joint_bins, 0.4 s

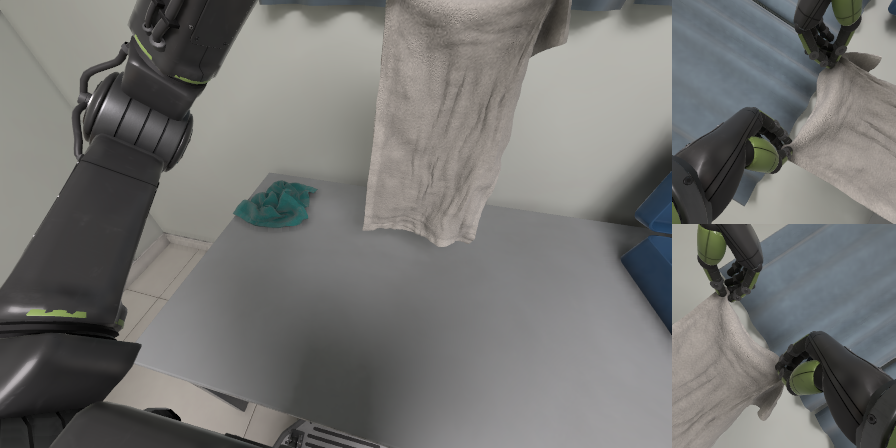R joints 102 35 -44 99 53 -81 17, 551 -145 1343, 71 1 -71, 62 47 63, 0, tips 17 51 119, 22 57 125, 4 55 124, -13 52 122, -28 54 109. L joints 104 19 -50 94 43 -85 25, 555 33 1333, 70 1 -72, -64 48 -61, 0, tips 17 -44 122, 21 -60 126, 4 -57 125, -12 -53 122, -28 -55 110. Torso joints 368. Base. Head 13 45. Camera 102 17 1339, 69 15 -71, 22 -98 0

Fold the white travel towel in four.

128 128 128 128 127 128 128 0 128 128 128 128 128 128 128 128 128 128 128 128 128 128 128 128 128 128 127 128 128 128 0 128 128 128 128 128 128 128 128 128 128 128 128 128 128 128 128 128 128 128 128 128
